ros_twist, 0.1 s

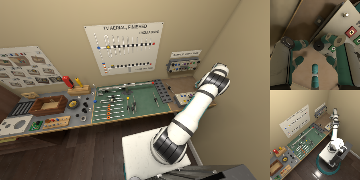R 444 -603 69, 0 0 -100, 33 95 0, 64, tips 0 -39 147, 42 -21 148, 24 32 146, -24 33 147, -38 -12 147. Base. Camera 16 166 758, 63 -14 -77, -23 -97 0

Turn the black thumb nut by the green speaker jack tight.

twist: {linear: {x: 0.062, y: -0.002, z: 0.002}, angular: {x: 0.00, y: 0.00, z: 0.00}}
gripper: {position: 0.064}
thumb: {thumb_x: 0.000, thumb_y: 0.000, thumb_z: 0.000}
index: {index_x: -0.008, index_y: 0.014, index_z: -0.004}
middle: {middle_x: 0.000, middle_y: 0.000, middle_z: 0.000}
ring: {ring_x: 0.000, ring_y: 0.000, ring_z: 0.000}
little: {little_x: 0.000, little_y: 0.000, little_z: 0.000}
cmd_vel: {linear: {x: 0.000, y: 0.000}, angular: {z: 0.00}}
